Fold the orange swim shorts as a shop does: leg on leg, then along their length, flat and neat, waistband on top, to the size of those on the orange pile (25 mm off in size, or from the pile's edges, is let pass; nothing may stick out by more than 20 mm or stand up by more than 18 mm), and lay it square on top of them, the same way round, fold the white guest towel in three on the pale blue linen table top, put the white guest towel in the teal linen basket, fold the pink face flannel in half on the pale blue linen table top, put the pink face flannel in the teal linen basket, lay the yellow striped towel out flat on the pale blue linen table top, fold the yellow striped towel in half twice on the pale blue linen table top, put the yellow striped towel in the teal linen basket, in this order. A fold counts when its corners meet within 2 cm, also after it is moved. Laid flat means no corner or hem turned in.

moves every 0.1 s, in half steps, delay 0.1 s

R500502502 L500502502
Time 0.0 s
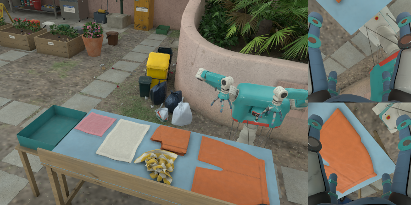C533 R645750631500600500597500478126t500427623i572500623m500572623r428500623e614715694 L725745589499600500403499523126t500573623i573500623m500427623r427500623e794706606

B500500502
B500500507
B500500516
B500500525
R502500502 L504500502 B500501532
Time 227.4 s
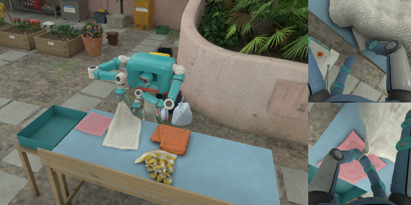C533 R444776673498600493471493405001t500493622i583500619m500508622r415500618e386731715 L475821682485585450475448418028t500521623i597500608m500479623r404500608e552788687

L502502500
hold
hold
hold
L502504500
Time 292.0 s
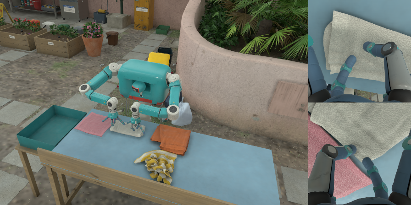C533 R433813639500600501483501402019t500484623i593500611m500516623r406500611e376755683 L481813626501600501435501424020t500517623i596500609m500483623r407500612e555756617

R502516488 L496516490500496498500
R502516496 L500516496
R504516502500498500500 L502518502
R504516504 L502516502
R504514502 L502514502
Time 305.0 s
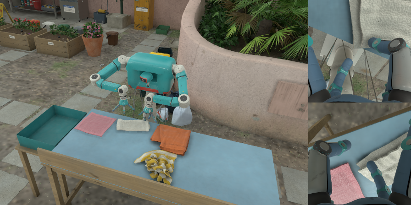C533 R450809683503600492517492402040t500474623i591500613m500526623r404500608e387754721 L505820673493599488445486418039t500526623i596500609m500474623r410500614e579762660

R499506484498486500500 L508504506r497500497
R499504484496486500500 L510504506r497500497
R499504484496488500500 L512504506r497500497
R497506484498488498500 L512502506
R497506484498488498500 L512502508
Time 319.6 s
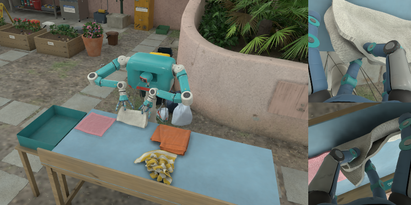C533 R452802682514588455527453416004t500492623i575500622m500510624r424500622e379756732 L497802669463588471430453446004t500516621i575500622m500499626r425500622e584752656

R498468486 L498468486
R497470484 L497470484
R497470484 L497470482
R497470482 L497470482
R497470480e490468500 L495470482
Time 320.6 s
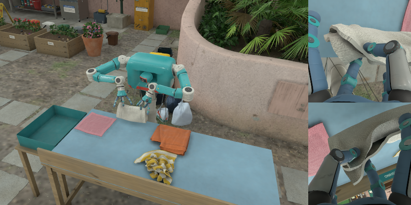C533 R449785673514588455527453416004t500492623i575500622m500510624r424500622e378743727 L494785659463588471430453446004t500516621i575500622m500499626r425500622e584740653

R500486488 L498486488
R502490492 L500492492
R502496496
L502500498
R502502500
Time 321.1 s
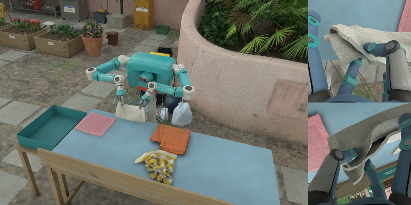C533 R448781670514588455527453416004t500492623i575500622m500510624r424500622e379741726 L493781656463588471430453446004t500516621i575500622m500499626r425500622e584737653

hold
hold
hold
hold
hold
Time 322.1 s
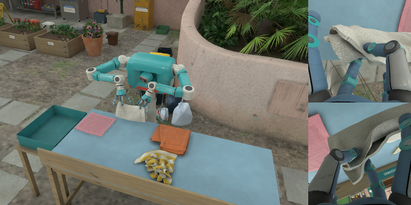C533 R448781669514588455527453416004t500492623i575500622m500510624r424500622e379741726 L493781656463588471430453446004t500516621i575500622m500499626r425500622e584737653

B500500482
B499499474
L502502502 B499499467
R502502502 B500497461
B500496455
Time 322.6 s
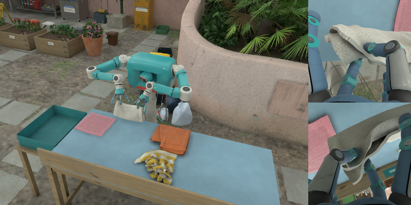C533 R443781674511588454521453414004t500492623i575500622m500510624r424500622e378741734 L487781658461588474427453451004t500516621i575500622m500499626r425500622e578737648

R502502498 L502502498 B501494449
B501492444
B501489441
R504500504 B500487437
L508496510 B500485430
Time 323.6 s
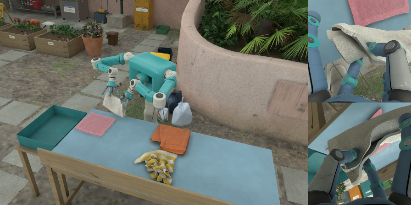C533 R416781707491588453485452413004t500492623i575500622m500510624r424500622e380740792 L450780674453588492413452485004t500517621i575500622m500500625r425500622e526736628

Lt500492497 B497480375
R482512493 B496482367
R484510503500502498500 B494486373
Lt500490496m500520488 B494489376
Lt500487494m500524484 B502485369
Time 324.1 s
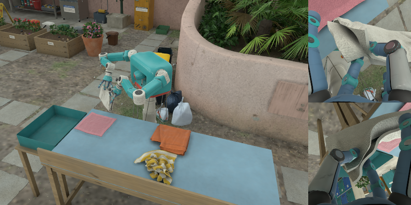C533 R402783736480588458461453421004t500492623i575500622m500510624r424500622e393740826 L426782695454589505411454509004t500519622i575500622m500501625r425500622e490737631

Lt500490496m500520488 B522478371
Lt500488494m500523484 B514490426
R484506489 L484510489t500490496m500520488 B505498458
R548474498500498506500 Lt500488494m500523484 B500498435
Lt500486493m500527481 B497495426
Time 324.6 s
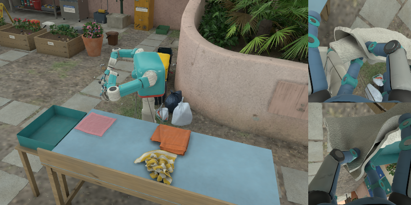C533 R398783772467589469435455439004t500492623i575500622m500510624r424500622e424741868 L405784726460589522420454538003t500518622i575500622m500501625r425500622e442737651

Lt500483491m500530477 B492494412
Lt500482490m500533474 B493495401
Lt500488494m500524484r501500500 B502490426
Lt500490496m500520488 B500484466
Lt500490496 B499485472
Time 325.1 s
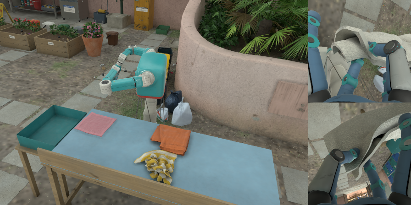C533 R413780801457588478423452457004t500492623i575500622m500510624r424500622e456740886 L408779755464588532435452559002t500518622i575500622m500502624r425500622e416736672

R492504492 L492506492t500491496m500518489 B498486470
L514494500r499500500 B497484474
L508498506500500502500 B496483478
Lt500489496m500520488 B496482479
Lt500490496m500518489 B497482485
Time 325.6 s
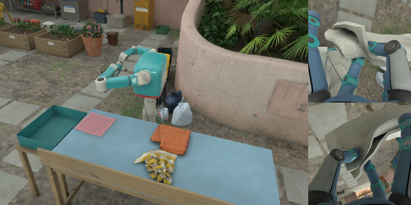C533 R413781810457588482419453465004t500492623i575500622m500510624r424500622e467740889 L404781764468588534439453564003t500519622i575500622m500502624r425500622e408737679

B498481492
R504500504 B503480497
B510480500
R496504506 B517480514
L494504502 B523481522
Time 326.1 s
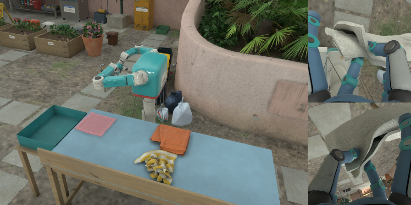C533 R414781816455588485417453470004t500492623i575500622m500510624r424500622e473740892 L402781770470588536444453568003t500518622i575500622m500502625r425500622e400737686

B529481522
R502502502 B535482522
B541483522
Lt500489495m500520487 B546484522
Lt500487494m500524484 B551485522
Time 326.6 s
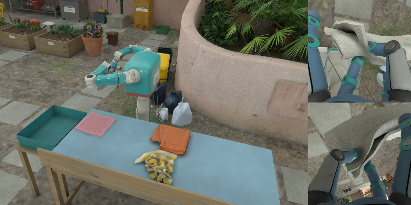C533 R395782821456588485417453470004t500492623i575500622m500510624r424500622e455740896 L384782776470588536444453568003t500518622i575500622m500502625r425500622e383737691

Lt500489495m500521486 B556486522
Lt500491496m500518489 B560487525
Lt500490495m500520487 B564488525
R486510508498500498500 Lt500487494m500524484 B567489525
Lt500491496m500519489 B569491525
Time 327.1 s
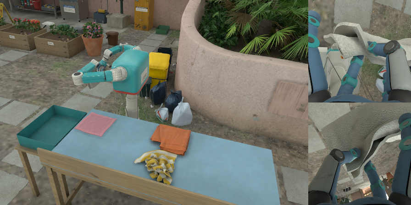C533 R366782830456588485417453471004t500492623i575500622m500510624r424500622e426741904 L354781784470588536444453568003t500518622i575500622m500501625r425500622e352737700

B570492524
B571493524
L500502504 B572495524
B573496524
B573497522
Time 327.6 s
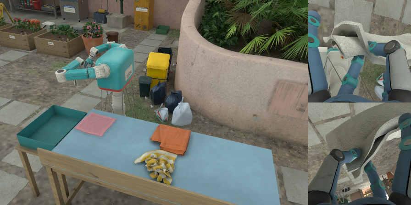C533 R329782839456588484417453470004t500493623i575500622m500510624r424500622e388741915 L317781794470588536444453568003t500519622i575500622m500502624r425500622e315737710

B571498521
B569499519
R504500502 B567500517
B565501514
B561502512
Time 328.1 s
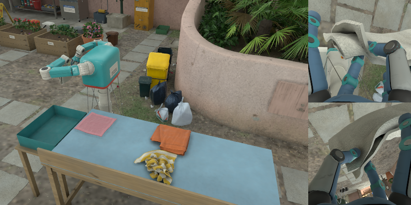C533 R291781848456588484417453469004t500493623i575500622m500510624r424500622e349741924 L280781802469588536443453567003t500519622i575500622m500502624r425500622e280737718

B557502510
B553502507
B548503505
B543503504
Lt500489495m500520487 B538503504
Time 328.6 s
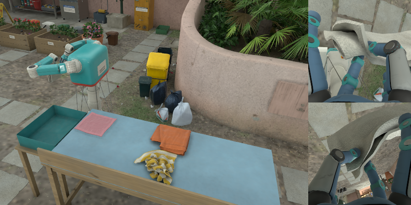C533 R260782855457588483417453468004t500492623i575500622m500510624r424500622e318740931 L249782809469588535442453566003t500519622i575500622m500502624r425500622e251737724

R520492491 Lt500490496m500518489 B532503502
B526503497
B519504492
Lt500489495m500520487 B513504492
Lt500490496m500518489 B507504492
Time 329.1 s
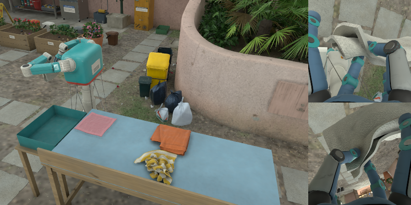C533 R244782857457588482418453466004t500492623i575500622m500510624r424500622e300740935 L234781811468588535441453565003t500519622i575500622m500502624r425500622e237737726

B502503498
B500503505
B500503514
B500503524
B499504532
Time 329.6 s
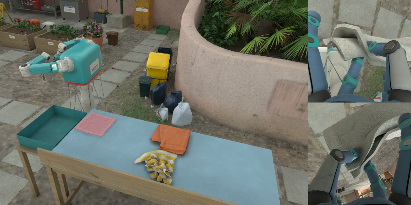C533 R242782857457588482418453466004t500492623i575500622m500510624r424500622e298741935 L232781811468588535441453565003t500519622i575500622m500502624r425500622e235737727

R504500502 B499505537
B500506543
L498504500 B500507548
R498504502 B500508553
L500500502500498500500 B501510557
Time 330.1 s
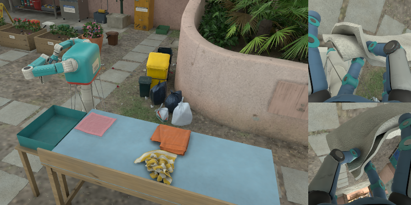C533 R235781844459588476424453455004t500493623i575500622m500510624r424500622e280741930 L232781797464588530432453556003t500519622i575500622m500502624r425500622e247737714

L500500502 B501512562
R498504502500498500500 B500514568
R500502502 B501516574
B502519579
L496504500 B502521581
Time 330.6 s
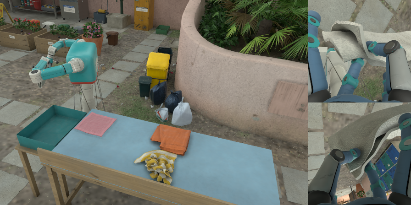C533 R229781822466588468436453439004t500493623i575500622m500510624r424500622e252741915 L237781776457588521421453539003t500519622i575500622m500502624r425500622e269737699

Lt500487494m500521486 B502522594
Lt500489495m500520488 B503526586
Lt500490495m500517489 B504532566
B504536564
B503536576
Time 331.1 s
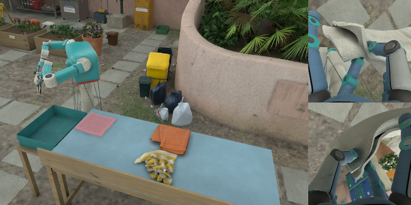C533 R226781790478588459459453422004t500493623i575500622m500510624r424500622e219740886 L248781749453588507413452512003t500519622i575500622m500502624r425500622e303736685

Lt500490496 B502535586
R516494513 L518494515 B498536606
B497537626
R514498500 Lt500489495m500520487 B502537626
Lt500487494m500524484 B504540596
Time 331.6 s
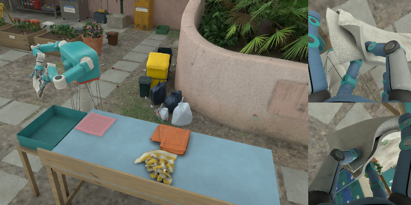C533 R232781766489588453480452415004t500493623i575500622m500510624r424500622e200740854 L264780731453588493413452490003t500518622i575500622m500501625r425500622e335736681

R483518469 Lt500491496m500519489 B502543560
R487512482 B501542547
B500542546
R505490536 L505488534t500490495 B499543549
R508482558 L506476560 B497546551
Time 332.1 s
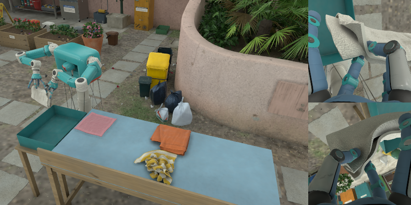C533 R245784725504589456506455411004t500493623i575500622m500510624r424500622e190741807 L285784701457589483420454462003t500519623i575500622m500503624r425500622e370737684

B497551544
B496553543
B496554539
B496554528
L507492522 B494555524
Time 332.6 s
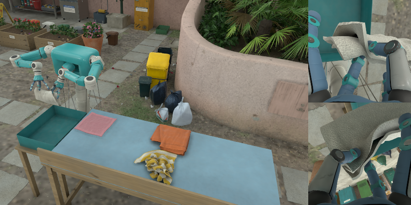C533 R255783716511589455521454414004t500493623i575500622m500510624r424500622e187740784 L299782699461588474427453450003t500519623i575500622m500503624r425500622e386736691

L514498510500500500500e506516502 B494556526
B494556527
hold
hold
R504500508
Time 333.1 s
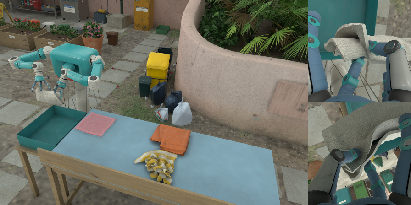C533 R259782715513588455524453415004t500493623i575500622m500510624r424500622e190740777 L304781700461588472429453448003t500519623i575500622m500503624r425500622e392737694

hold
hold
hold
hold
hold
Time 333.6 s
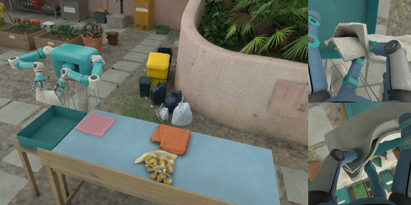C533 R260781715513588455525453415004t500493623i575500622m500510624r424500622e190740776 L305781700462588472429453448003t500519623i575500622m500503624r425500622e393737695

L498502508
hold
R502500504 L504500504500500500500 B500500500
hold
hold
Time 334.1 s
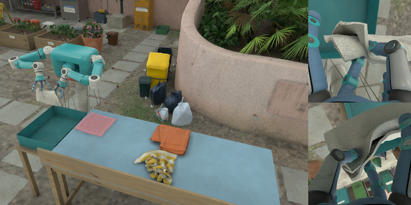C533 R260781715513588455525453415004t500493623i575500622m500510624r424500622e190740776 L305781700461588472429452448003t500519623i575500622m500503624r425500622e394737695

hold
hold
hold
L500502506
hold
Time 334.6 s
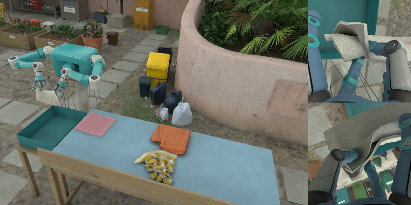C533 R260781715513588455525453415004t500493623i575500622m500510624r424500622e190740777 L305781700461588472429452448003t500519623i575500622m500503624r425500622e394737695

hold
hold
hold
hold
hold
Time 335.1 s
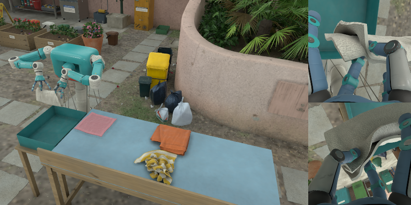C533 R260781715513588455525453415004t500493623i575500622m500510624r424500622e190740777 L305781700461588472429452448003t500519623i575500622m500503624r425500622e394737695

hold
hold
hold
hold
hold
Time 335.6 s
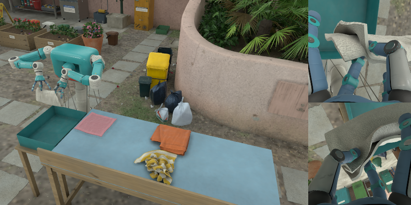C533 R260781715513588455525453415004t500493623i575500622m500510624r424500622e190740777 L305781700461588472429452448003t500519623i575500622m500503624r425500622e394737695

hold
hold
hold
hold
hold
